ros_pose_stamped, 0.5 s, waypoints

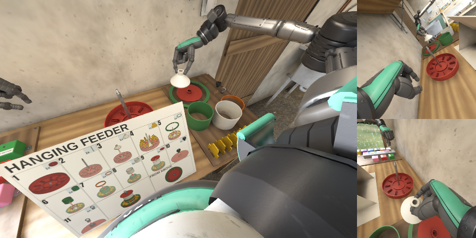R 485 -303 232, -32 39 -87, 77 64 0, 12, tips 15 28 124, 15 64 125, 6 45 62, -10 43 56, -22 42 50. L 558 230 240, 6 -33 -94, -16 93 -34, 5, tips 15 -33 125, 16 -61 126, 6 -44 75, -10 -40 66, -22 -39 60. Base. Head -31 50. Camera 88 -40 518, 50 -33 -80, -52 -85 3
right_pose: {position: {x: 0.4847, y: -0.3033, z: 0.2321}, orientation: {x: -0.412, y: -0.874, z: -0.110, w: 0.235}}
right_gripper: {position: 0.0117}
right_thumb: {thumb_x: 0.0145, thumb_y: 0.0276, thumb_z: 0.1243}
right_index: {index_x: 0.0153, index_y: 0.0639, index_z: 0.1254}
right_middle: {middle_x: 0.0064, middle_y: 0.0448, middle_z: 0.0625}
right_ring: {ring_x: -0.0097, ring_y: 0.0431, ring_z: 0.0557}
right_little: {little_x: -0.0220, little_y: 0.0419, little_z: 0.0504}
left_pose: {position: {x: 0.5577, y: 0.2301, z: 0.2398}, orientation: {x: -0.086, y: 0.981, z: -0.172, w: 0.017}}
left_gripper: {position: 0.0047}
left_thumb: {thumb_x: 0.0146, thumb_y: -0.0328, thumb_z: 0.1246}
left_index: {index_x: 0.0156, index_y: -0.0612, index_z: 0.1256}
left_middle: {middle_x: 0.0058, middle_y: -0.0437, middle_z: 0.0746}
left_ring: {ring_x: -0.0100, ring_y: -0.0401, ring_z: 0.0663}
left_little: {little_x: -0.0216, little_y: -0.0390, little_z: 0.0599}
base: {forward: 0.0000, left: 0.0000, turn_left: 0.000}
head: {pan: -0.549, tilt: 0.878}

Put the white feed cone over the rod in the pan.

right_pose: {position: {x: 0.5068, y: -0.1102, z: 0.2860}, orientation: {x: -0.402, y: -0.878, z: -0.109, w: 0.235}}
right_gripper: {position: 0.0000}
right_thumb: {thumb_x: 0.0161, thumb_y: 0.0456, thumb_z: 0.1192}
right_index: {index_x: 0.0175, index_y: 0.0471, index_z: 0.1203}
right_middle: {middle_x: 0.0064, middle_y: 0.0448, middle_z: 0.0624}
right_ring: {ring_x: -0.0099, ring_y: 0.0426, ring_z: 0.0560}
right_little: {little_x: -0.0215, little_y: 0.0415, little_z: 0.0512}
left_pose: {position: {x: 0.5578, y: 0.2303, z: 0.2397}, orientation: {x: -0.087, y: 0.981, z: -0.172, w: 0.016}}
left_gripper: {position: 0.0044}
left_thumb: {thumb_x: 0.0147, thumb_y: -0.0329, thumb_z: 0.1244}
left_index: {index_x: 0.0154, index_y: -0.0617, index_z: 0.1256}
left_middle: {middle_x: 0.0057, middle_y: -0.0436, middle_z: 0.0741}
left_ring: {ring_x: -0.0098, ring_y: -0.0403, ring_z: 0.0659}
left_little: {little_x: -0.0215, little_y: -0.0390, little_z: 0.0599}
base: {forward: 0.0001, left: 0.0001, turn_left: 0.000}
